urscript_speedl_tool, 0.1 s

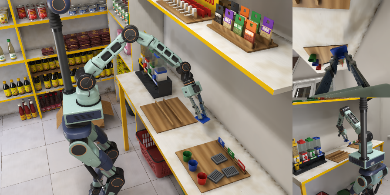R 282 1070 1414, 36 81 -47, 80 0 60, 27. Base. Camera 1226, -2 56 83, 100 3 0

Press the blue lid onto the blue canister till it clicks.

speedl(in_tool([0.110, 0.057, -0.210, -0.32, -0.03, -0.39]), a=5)
rq_move(223)
set_base([0.000, 0.000, 0.00])
